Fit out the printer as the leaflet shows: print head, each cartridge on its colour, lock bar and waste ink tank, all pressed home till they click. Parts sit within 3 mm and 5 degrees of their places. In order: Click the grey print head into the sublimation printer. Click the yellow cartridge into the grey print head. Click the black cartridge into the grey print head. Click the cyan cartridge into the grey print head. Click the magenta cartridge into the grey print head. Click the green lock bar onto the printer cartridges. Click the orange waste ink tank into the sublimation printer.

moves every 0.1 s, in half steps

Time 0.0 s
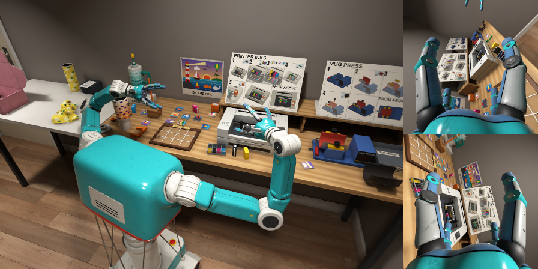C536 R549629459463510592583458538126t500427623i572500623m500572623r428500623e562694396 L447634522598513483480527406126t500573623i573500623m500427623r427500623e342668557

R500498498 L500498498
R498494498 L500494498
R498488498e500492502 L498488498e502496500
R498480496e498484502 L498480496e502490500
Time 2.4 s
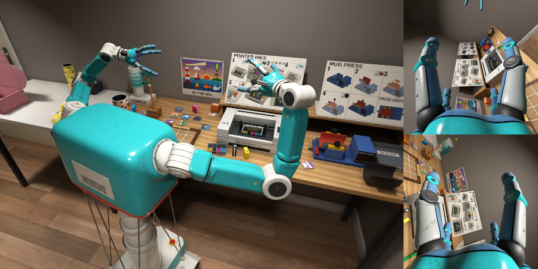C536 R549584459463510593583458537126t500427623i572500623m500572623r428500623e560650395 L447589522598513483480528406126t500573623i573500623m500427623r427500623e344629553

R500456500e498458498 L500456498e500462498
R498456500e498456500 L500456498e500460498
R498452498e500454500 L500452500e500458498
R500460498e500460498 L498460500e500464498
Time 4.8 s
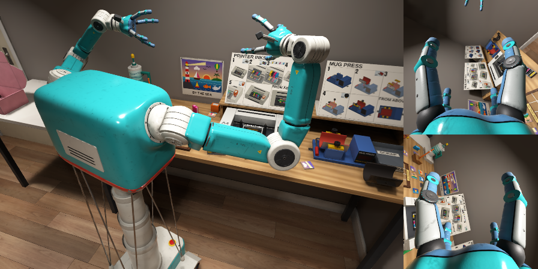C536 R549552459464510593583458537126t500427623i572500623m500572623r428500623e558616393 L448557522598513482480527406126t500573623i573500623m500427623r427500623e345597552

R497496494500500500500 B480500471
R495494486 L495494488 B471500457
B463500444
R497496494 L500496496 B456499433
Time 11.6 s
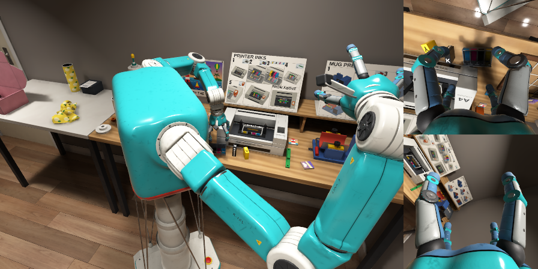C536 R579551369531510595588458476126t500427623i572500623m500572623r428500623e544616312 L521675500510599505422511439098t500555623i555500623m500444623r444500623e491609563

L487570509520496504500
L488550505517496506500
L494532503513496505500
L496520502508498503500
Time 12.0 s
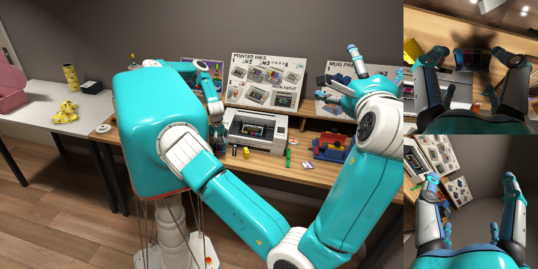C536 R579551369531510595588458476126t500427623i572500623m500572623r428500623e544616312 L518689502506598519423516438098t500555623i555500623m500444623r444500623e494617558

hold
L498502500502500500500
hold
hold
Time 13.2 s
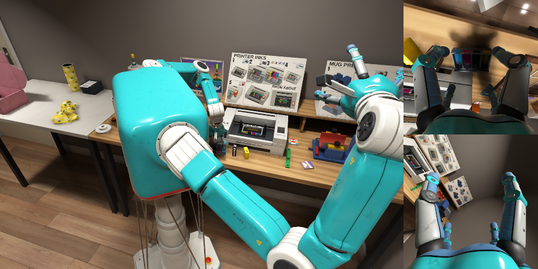C536 R579551369531510595588458476126t500427623i572500623m500572623r428500623e544616312 L518689502506598520423517438098t500555623i555500623m500444623r444500623e495618558

L499516510
L497528514
L500536516
L499540514
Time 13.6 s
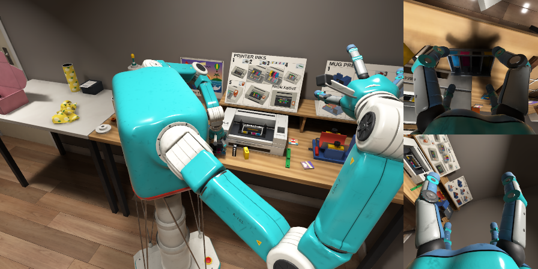C536 R579551369531510595587458476126t500427623i572500623m500572623r428500623e544616312 L518697505505598520423517438098t500555623i555500623m500444623r444500623e493620559

L499538512
L501530508
L500520504
L498510500
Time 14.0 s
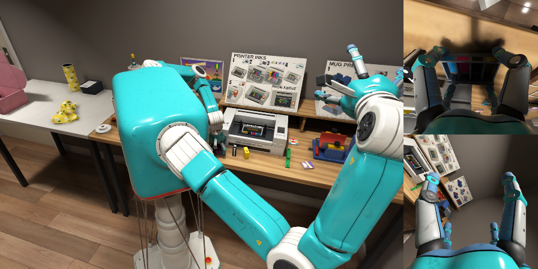C536 R579551369531510595588458476126t500427623i572500623m500572623r428500623e544616312 L518703507505598520423517438098t500555623i555500623m500444623r444500623e491623558

L500504500t500495500i495500500m500504500r504500500
L500502500t500487500i487500500m500512500r512500500
L498502500i487500500m500512500r512500500
Lt500496500i489500500m500512500r507500500
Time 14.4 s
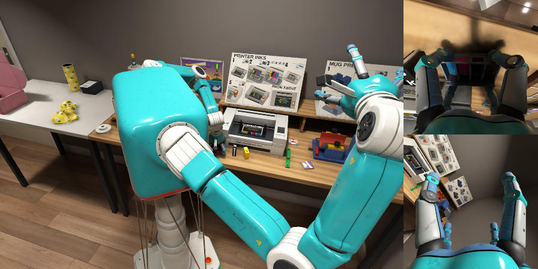C536 R579551368531510595587458476126t500427623i572500623m500572623r428500623e544616312 L519704507506598520423517438085t500548623i548500623m500450623r450500623e491624558

L498500502t500489499i477500497m500524497r524500497
Lt500471493i455500484m500546485r547500485
Lt500458484i442500468m500559469r559500469
L498500500500500500500m500557470r557500470
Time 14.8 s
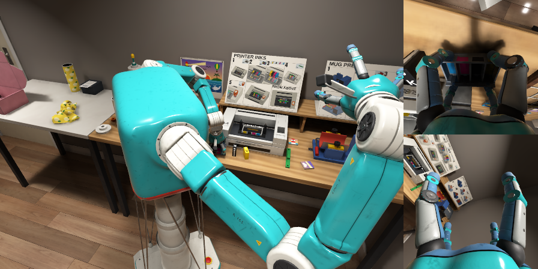C536 R579551368531510595587458476126t500427623i572500623m500572623r428500623e544616312 L519704507506598520423517438080t500546622i546500623m500453623r454500623e491624558

Lt500460485
Lm500556471
L497498494
L495498488
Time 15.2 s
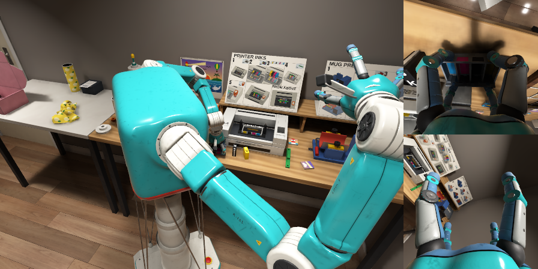C536 R579551369531510595587458476126t500427623i572500623m500572623r428500623e544616312 L518704506505598520423517438079t500546622i546500623m500453623r454500623e491624558

L494496480
L492496475
L494498476
L495500484
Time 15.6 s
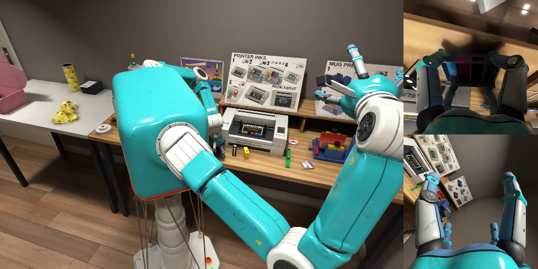C536 R579551368531510595587458476126t500427623i572500623m500572623r428500623e544616312 L517704502506598520423517438079t500546622i546500623m500453623r454500623e493626556

L497500492
Lt500469492i453500481m500546483r546500483
Lt500489499i482500498m500518498r518500498
Lt500501500i501500500m500499500r499500500
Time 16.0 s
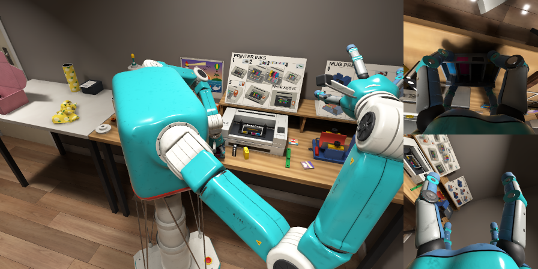C536 R579551368531510595587458476126t500427623i572500623m500572623r428500623e544616312 L517704501506598520423517438082t500547623i547500623m500452623r452500623e493627555

Lt500502500i502500500m500498500r498500500
Lt500502500i503500500m500498500r498500500
Lt500503500i503500500m500497500r497500500
Lt500512500i512500500m500489500r489500500
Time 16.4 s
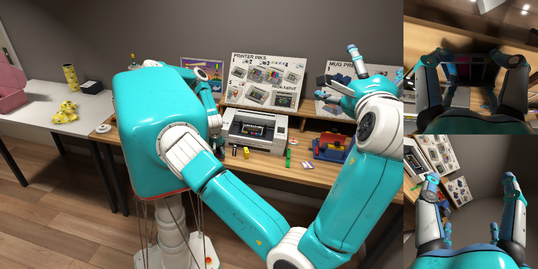C536 R579551368531510595587458476126t500427623i572500623m500572623r428500623e544616312 L517704501505598520423517438090t500551623i551500623m500448623r448500623e493627555

Lt500517500i517500500m500484500r484500500
Lt500512500i512500500m500489500r489500500
Lt500504500i504500500m500496500r496500500
Lt500499500m500501500r501500500
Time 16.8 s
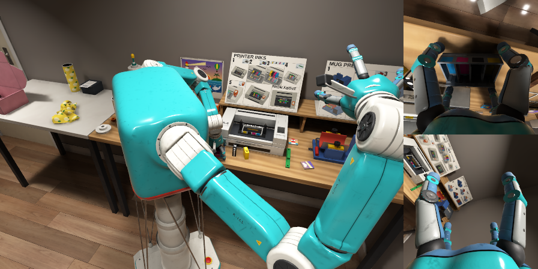C536 R579551368531510595587458476126t500427623i572500623m500572623r428500623e544616312 L517704501505598520423517438115t500564623i564500623m500436623r436500623e493627555

hold
Lt500499500i499500500
L498496500494500501500
L498494502488500503500
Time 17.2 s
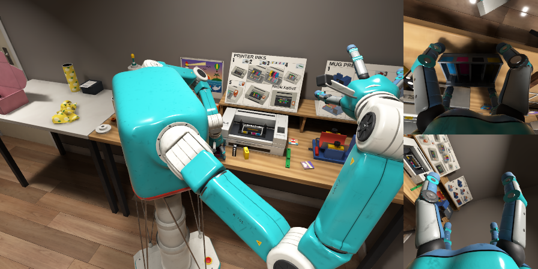C536 R579551368531510595587458476126t500427623i572500623m500572623r428500623e544616312 L517704501505598517423514438113t500563623i563500623m500437623r437500623e493626556

L500492502484500505500
L500492502480500506500
L500492502482500504500
L498494502486500503500t500496500i496500500m500504500r504500500
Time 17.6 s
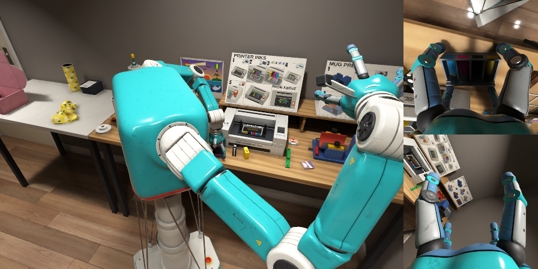C536 R579551368531510595587458476126t500427623i572500623m500572623r428500623e544616312 L517703501501600504423504437113t500563623i563500623m500437623r437500623e489624560

L498496500490500503500t500495500m500505500r505500500
L500498500494500503500t500492500i492500500m500508500r508500500
L500500500t500490500i488500500m500512500r512500500
L498502500498500500500i488500500m500512500r512500500
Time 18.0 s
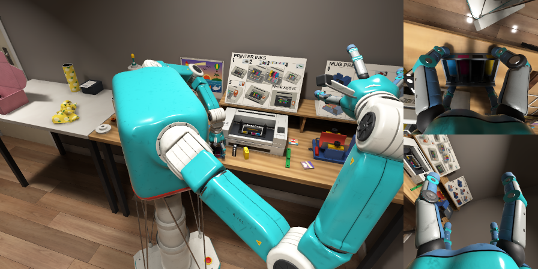C536 R579551368531510595587458476126t500427623i572500623m500572623r428500623e544616312 L517703501500600500423500436092t500552623i552500623m500448623r448500623e487623561

Lt500494500i489500500m500512500r512500500
L498500500t500495500i489500500m500511500r511500500
L498500500t500505501i498500500m500501500r501500500
Lt500488500i474500496m500525496r524500496
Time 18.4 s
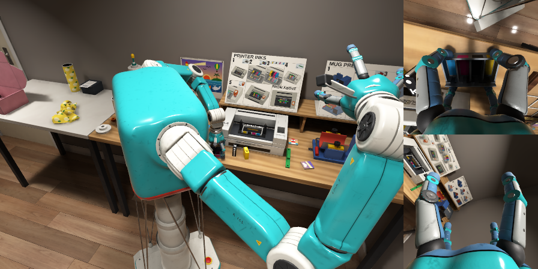C536 R579551368531510595587458476126t500427623i572500623m500572623r428500623e544616312 L517703501500600500423500436086t500552623i549500623m500452623r453500623e487623562

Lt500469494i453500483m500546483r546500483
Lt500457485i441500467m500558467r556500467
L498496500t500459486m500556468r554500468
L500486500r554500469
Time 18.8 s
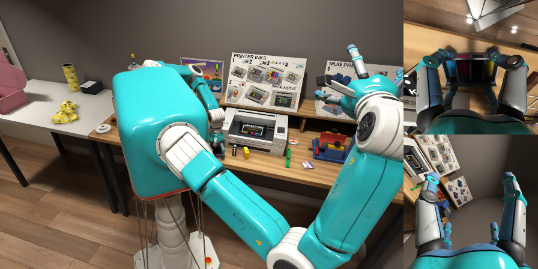C536 R579551368531510595587458476126t500427623i572500623m500572623r428500623e544616312 L517703501500600500423500436079t500548623i546500623m500456623r457500623e487624562

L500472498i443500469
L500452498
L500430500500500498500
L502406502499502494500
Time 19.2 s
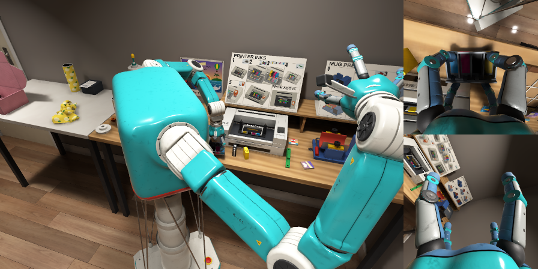C536 R579551368531510595587458476126t500427623i572500623m500572623r428500623e544616312 L517691501501600499423501437026t500525619i516500615m500486614r486500614e487618563

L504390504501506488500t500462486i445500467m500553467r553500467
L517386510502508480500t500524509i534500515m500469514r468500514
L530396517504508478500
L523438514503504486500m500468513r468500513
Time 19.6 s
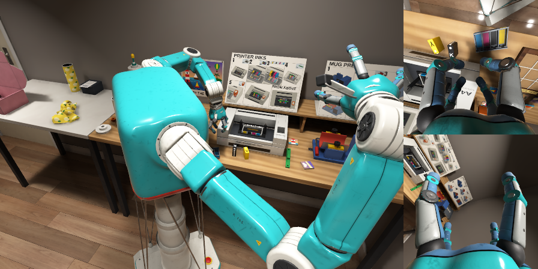C536 R579551368531510595587458476126t500427623i572500623m500572623r428500623e544616312 L522668504516599501420513441050t500535623i530500622m500472621r471500621e485603568

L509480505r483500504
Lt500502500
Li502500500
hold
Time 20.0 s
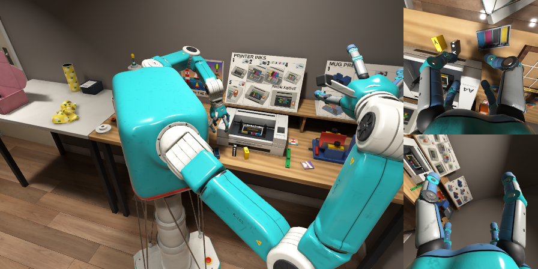C536 R579551368531510595587458476126t500427623i572500623m500572623r428500623e544616312 L522668504516599501420513441065t500540623i540500623m500461623r461500623e485602568

hold
hold
hold
L496502498t500501500m500499500r499500500
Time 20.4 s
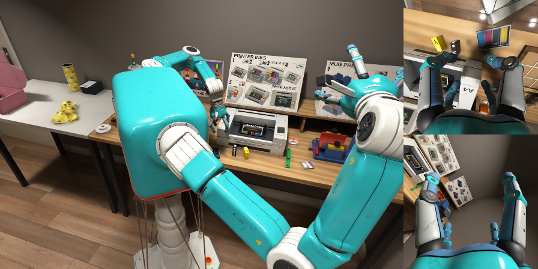C536 R579551368531510595587458476126t500427623i572500623m500572623r428500623e544616312 L522668504516599501420513441066t500540623i540500623m500461623r461500623e485602568

L479526490499492506500t500509500i509500500m500491500r491500500
L462552482497484512500t500517500i517500500m500482500r482500500
L452568478498478516500t500521500i521500500m500479500r479500500
L450570477498478518500
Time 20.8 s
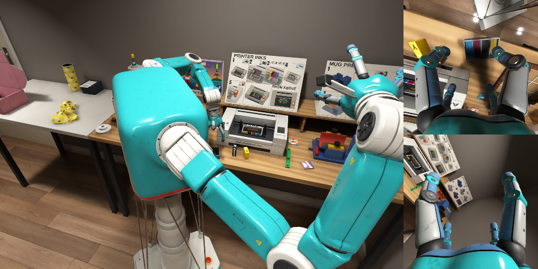C536 R579551368531510595587458476126t500427623i572500623m500572623r428500623e544616312 L514680500506600501428505431103t500559624i557500624m500443624r442500624e486610566

L462554480497484514500
L477532488499490508500
L487516495
L494506497500498500500m500499500
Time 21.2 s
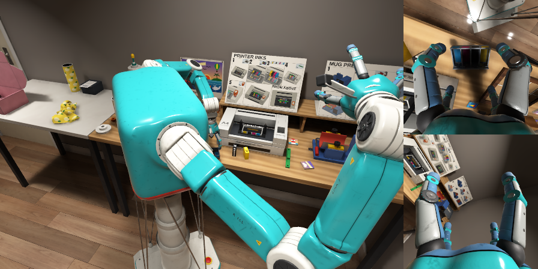C536 R579551368531510595587458476126t500427623i572500623m500572623r428500623e544616312 L509687498500600500432500427111t500563623i562500624m500438623r438500623e486618564

hold
hold
hold
L498506500
L498518500500498502500
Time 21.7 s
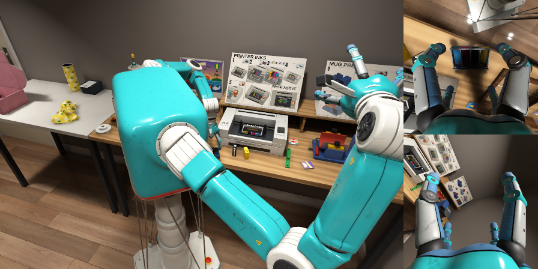C536 R579551368531510595587458476126t500427623i572500623m500572623r428500623e544616312 L509688498500600500432500426112t500563623i562500624m500437623r438500623e486618564

L498532500
L498542500
L498544500
L498540498
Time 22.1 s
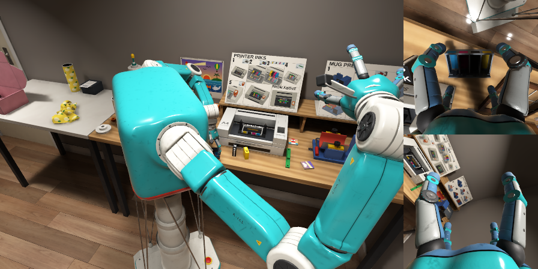C536 R579551368531510595587458476126t500427623i572500623m500572623r428500623e544616312 L509697498499600500433500426112t500563623i562500624m500437623r438500623e485624563

L500530500
L500522500t500495500i497500500m500504500r504500500
L500512498t500494500i496500500m500505500
L498506498t500491500i492500500m500508500r508500500
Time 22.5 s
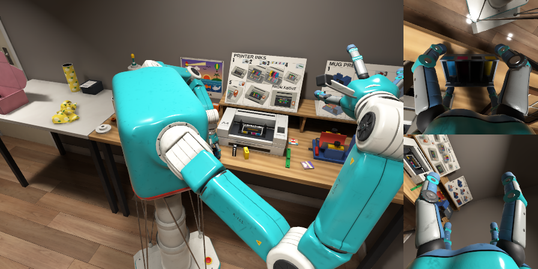C536 R579551368531510595587458476126t500427623i572500623m500572623r428500623e544616312 L509702498499600500433500426106t500559623i560500624m500440623r440500623e484627562

L498502500t500491500i489500500m500512500r511500500
Lt500492500i489500500m500512500r511500500
L500500500t500494500i489500500m500512500r511500500
L498502500t500495500i489500500m500510500r511500500
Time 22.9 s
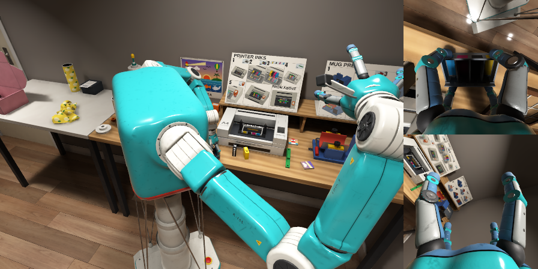C536 R579551368531510595587458476126t500427623i572500623m500572623r428500623e544616312 L509703498500600500433500426085t500550623i549500623m500452623r451500623e484627562

L498500500t500499500i490500499m500510499r510500499
Lt500481498i465500491m500535491r535500491
Lt500464490i446500476m500553475r553500476
Lt500459485i442500468m500557468r556500469
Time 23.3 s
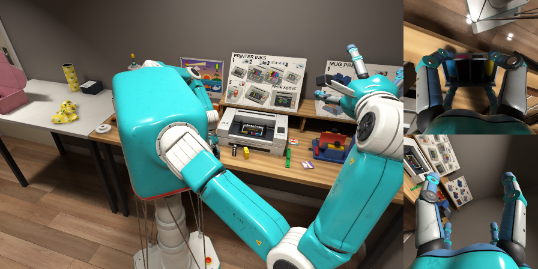C536 R579551368531510595587458476126t500427623i572500623m500572623r428500623e544616312 L509703498500600500433500426079t500548623i547500623m500455623r456500623e484627562

L498496500t500460486m500556469r554500470
L498486500r554500470
L500472500i443500469
L500450500
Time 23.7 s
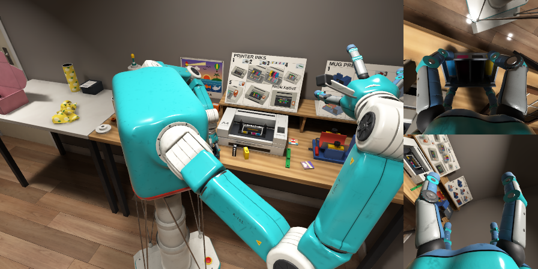C536 R579551368531510595587458476126t500427623i572500623m500572623r428500623e544616312 L509701498499600500433500426078t500547623i546500623m500455623r456500623e484626562

L502430500500502498500
L515412507499504492500
L530402515500508484500
L549410527504512476500
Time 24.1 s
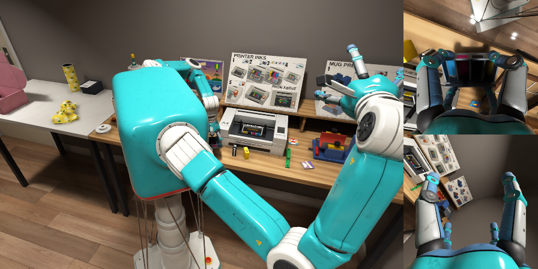C536 R579551368531510595587458476126t500427623i572500623m500572623r428500623e544616312 L513683500506600500431504428078t500547623i546500623m500455623r456500623e485615566

L566428536503514472500
L581442545506514477500
L593452551507516485500e500452504
L601460553507516493500e510458499
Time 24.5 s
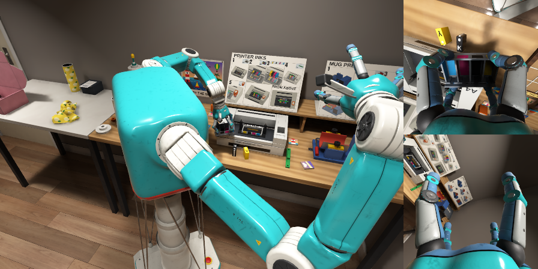C536 R579551369531510595587458476126t500427623i572500623m500572623r428500623e544616312 L530670509523597502425519437078t500547623i546500623m500455623r456500623e483603569

L604466554508516497500e517470492
L602474555507516505500e531478483
L597480553505514514500
L589486548504514522500
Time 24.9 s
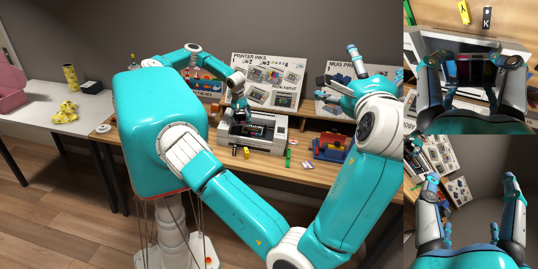C536 R579551369531510594587458476126t500427623i572500623m500572623r428500623e544616312 L553664522519598504417518447078t500547623i546500623m500455623r456500623e489598566

L578490541502512526500
L561496532500510522500
L546498524500506516500i443501469m501555469r554501470
L530500517499504508500i443501469m501555469r554501470
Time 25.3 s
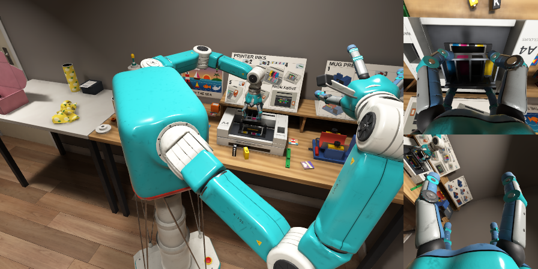C536 R579551368531510594587458476126t500427623i572500623m500572623r428500623e544616312 L567664529502600503412503453078t500547623i546500623m500455623r456500623e501598557

L517498510500504504500i443501469m501555469r554501470
L509498507i443501469m501555469r554501470
Li443501469m501555469r554501470
Li443501469m502555469r554501470
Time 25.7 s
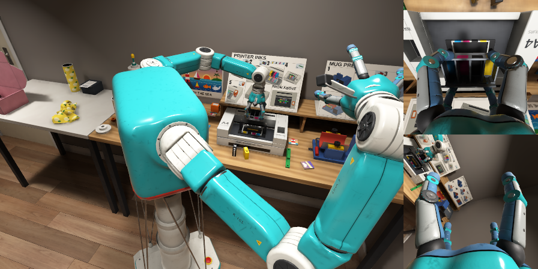C536 R579551368531510595587458476126t500427623i572500623m500572623r428500623e544616312 L570664531500600503411502455078t500547623i546500623m500455623r456500623e503599554

Li443501469m502555469r554501470
Li443501469m502555469r554501470
Li443501469m502555469r554501470
Li443501469m502555469r554501470
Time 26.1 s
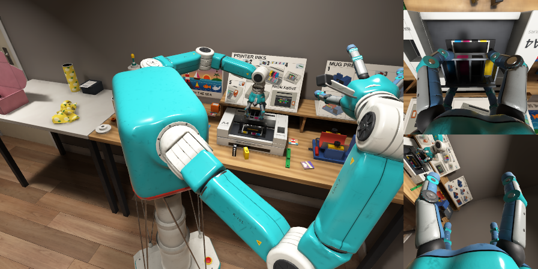C536 R579551368531510595587458476126t500427623i572500623m500572623r428500623e544616312 L570664531501600503411502455078t500547623i546500623m500455623r456500623e503599554

L498502500i443501469m502555469r554501470
L496508500500500498500i443501469m502555469r554501470
L496516500498500498500i443501469m502555469r554501470
L496522500498500498500i443501469m502555469r554501470
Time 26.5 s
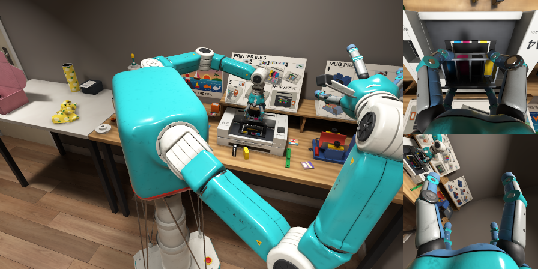C536 R579551368531510595587458476126t500427623i572500623m500572623r428500623e544616312 L569666531501600502411502455078t500547623i546500623m500455623r456500623e502600555

L498528498i443501469m502555469r554501470
L498534498i443501469m502555469r554501470
L500534498i443501469m502555469r554501470
L498534498i443501469m502555469r554501470
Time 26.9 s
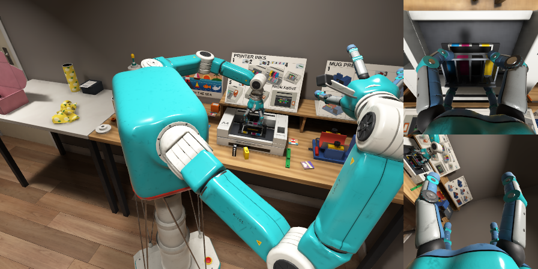C536 R579551368531510595587458476126t500427623i572500623m500572623r428500623e544616312 L569674531502600502411502455078t500547623i546500623m500455623r456500623e502604554

L498530500i443501469m502555469r554501470
L498528500i443501469m502555469r554501470
L498524498i443501469m502555469r554501470
L498518498i443501469m502555469r554501470
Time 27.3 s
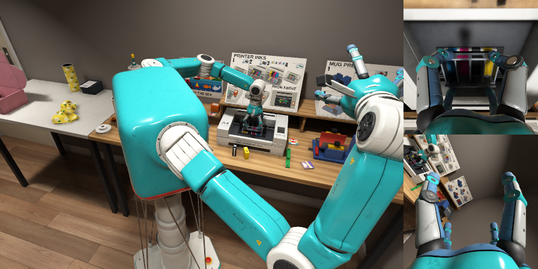C536 R579551369531510595587458476126t500427623i572500623m500572623r428500623e544616312 L569681531502600502411502455078t500547623i546500623m500455623r456500623e503608553

L500514498i443501469m503555469r554501470
L498512500i443501469m503555469r554501470
L498510500i443501469m503555469r554501470
L498512500i443501469m503555469r554501470
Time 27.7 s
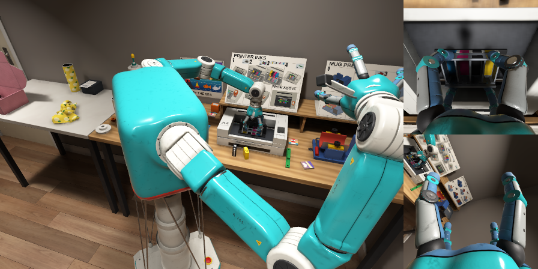C536 R579551368531510595587458476126t500427623i572500623m500572623r428500623e544616312 L570684530502600502411502454078t500547623i546500623m500455623r456500623e503609552

L498518500i443501469m503555469r554501470
L498524500i443501469m503555469r554502470
L498530498
L496534498
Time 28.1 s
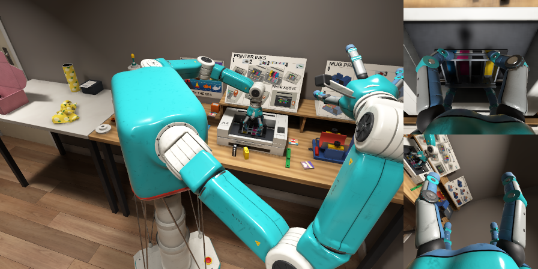C536 R578551368531510595587458476126t500427623i572500623m500572623r428500623e544616312 L570684530502600501411502454078t500546622i546500622m500455623r456500623e503610552

L496540498
L496544498
Lt500462488i444500471r555500470
hold
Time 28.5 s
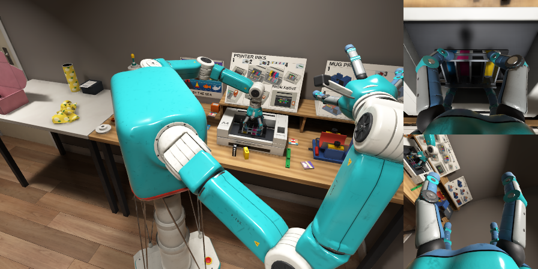C536 R578551368531510595587458476126t500427623i572500623m500572623r428500623e544616312 L570684530503600500411502454077t500546622i546500622m500455623r455500623e503611552

hold
L498518498502500500500
L500498498
L500494500
